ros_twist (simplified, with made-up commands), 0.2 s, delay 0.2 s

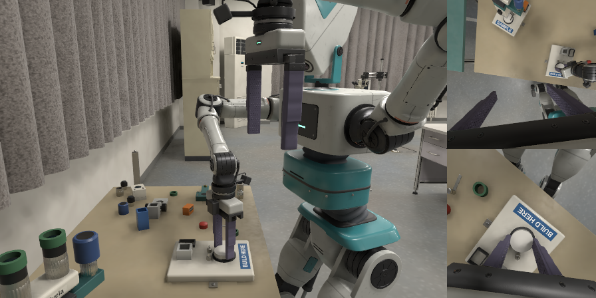R 392 42 786, 0 0 -100, -22 97 0, 55. L 400 331 1181, 0 0 -100, 0 -100 0, 128. Base. Camera 641 820 1284, -30 -93 -24, -95 30 0

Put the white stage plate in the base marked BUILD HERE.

right_twist: {linear: {x: 0.000, y: 0.001, z: -0.003}, angular: {x: 0.00, y: 0.00, z: 0.00}}
right_gripper: {position: 0.046}
left_twist: {linear: {x: 0.000, y: 0.000, z: 0.000}, angular: {x: 0.00, y: 0.00, z: 0.00}}
left_gripper: {position: 0.128}
cmd_vel: {linear: {x: 0.000, y: 0.000}, angular: {z: 0.00}}
